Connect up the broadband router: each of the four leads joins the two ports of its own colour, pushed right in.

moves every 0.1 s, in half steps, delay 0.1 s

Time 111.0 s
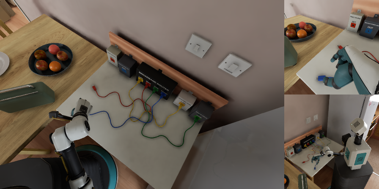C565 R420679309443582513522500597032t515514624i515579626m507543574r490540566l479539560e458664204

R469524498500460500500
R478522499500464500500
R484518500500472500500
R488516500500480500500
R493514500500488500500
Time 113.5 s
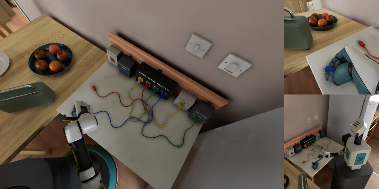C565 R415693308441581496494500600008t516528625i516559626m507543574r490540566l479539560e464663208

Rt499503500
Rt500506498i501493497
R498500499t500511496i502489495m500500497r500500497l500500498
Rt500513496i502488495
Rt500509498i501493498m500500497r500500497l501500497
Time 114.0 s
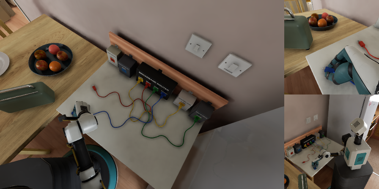C565 R415693308441581496494501600005t516530624i516556626m507543572r490540564l479539558e464663208

R501486503500502500500t500506498i501494498m500500497r500500497
R504464505500506500500m500500497l500500498
R507450508500514500500m500500497r500500497l500500498
R513448510500526500500t500507499m500500497r499501498
R518454513500538500500
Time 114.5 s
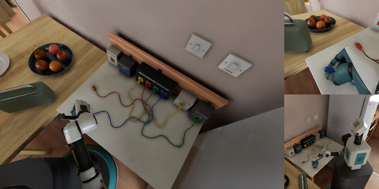C565 R416687309441581499500501600005t515530624i516556626m507544568r491540560l479539555e465663208

R521458515501542498500l500501499
R526464519501544498500i501493498r500501499
R528468523500542500500t501509498i501492497m500501499l500501499
R532470528500542500500t501510497i501490496m500501498r500501498l500501498
R536474530500542500500t501509498i501491497
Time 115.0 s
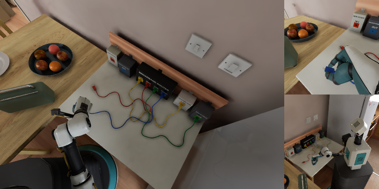C565 R423678314444581519533500594005t515530625i516556626m507544566r490542559l478541554e455666207

R538478531501542498500t501507498i501493498
R538480534500544500500i501494498
R540482535500544500500i501493497m500500501
R542484538500544500500t501506499i501493498r500500501
R544488539501542498500l501500501
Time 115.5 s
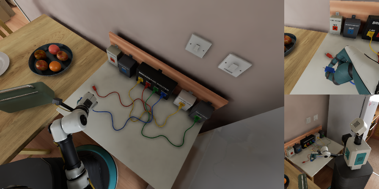C565 R433674323454581537564501577006t515530624i516556625m507545565r490542557l478541552e449668213

R545490542499542497500t501507498
R545494542499542497500
R544494544500542500500
R547498543500544500500t500506499
R547500543500544500500
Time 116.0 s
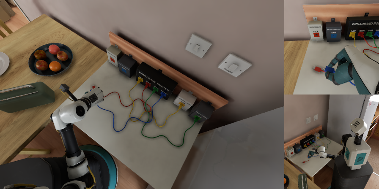C565 R444673332468581549584500554006t516530624i516557626m507545565r490542558l479541553e447668223

R546502545499544497500t501506499
R543504546501542498500
R541506545501542498500t501507498
R542508543500542500500
R542508543498542499500
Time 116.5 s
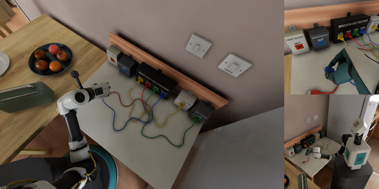C565 R455674344487581558598500521006t516530624i516556626m507545565r490542558l479541553e446667237

R539508544500542500500
R538510543500544500500m500499501
R534512541500544500500
R534512538500542500500
R531512539500542500500
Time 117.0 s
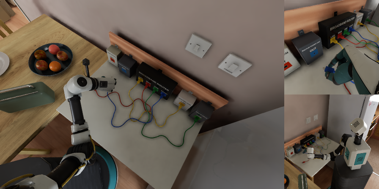C565 R467678355510581558598500482005t516530624i516557626m507544566r490542558l479541553e443661257

R528510535501542498500
R525510533500542500500
R521508528500538500500
R518506524500532500500
R516506521500524500500
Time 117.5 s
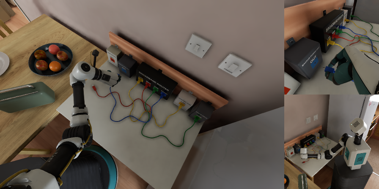C565 R474681363529581551587500451005t516530624i516557626m507544566r490542558l479541553e439651273

R516506521500516500500
R513504517
hold
R500498500500500500500
hold
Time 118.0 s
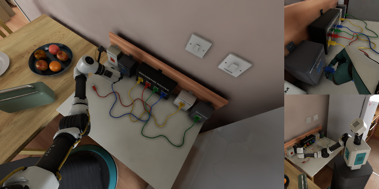C565 R477683367534581548582500443005t516530624i516557626m507544566r490542558l479541553e438646279

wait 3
R499494497
hold
R500494496
hold
hold
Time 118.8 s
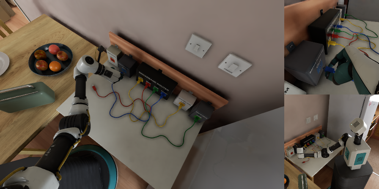C565 R477682367533581548582500443005t516530624i516557626m507544566r490542558l479541553e438646279

hold
R500496500
R502496504
R503496506
R505496507
R505496507
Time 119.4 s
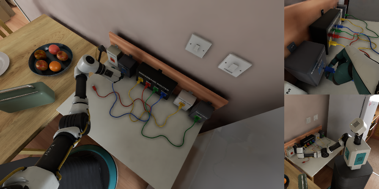C565 R478683369533581548582500443005t516530624i516557626m507544566r490542558l479541553e438645280

R508494507
R507496508
R506494510
R499496497t502508498i501491497m500501499
Rt503508498i502489496m500501498r500501499l500500499
